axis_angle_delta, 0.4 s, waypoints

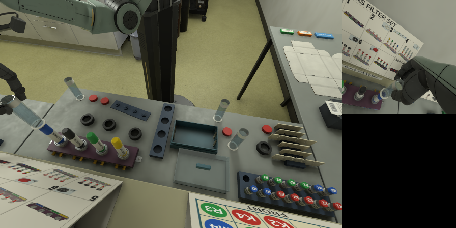R 70 -743 284, 0 0 -100, 29 -96 0, 27, tips 19 31 149, 31 77 150, 8 77 149, -14 52 68. Base. Camera 572 -648 622, -38 43 -82, 73 68 2

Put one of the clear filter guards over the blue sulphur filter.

position: 0.0 0.0 -2.8; gripper: 1.2; thumb: 0.1 0.9 -0.2; index: -0.1 -0.5 -0.1; middle: 0.0 -0.4 -0.1; ring: 0.0 -0.1 0.0
base: 0.0 0.0 0.0
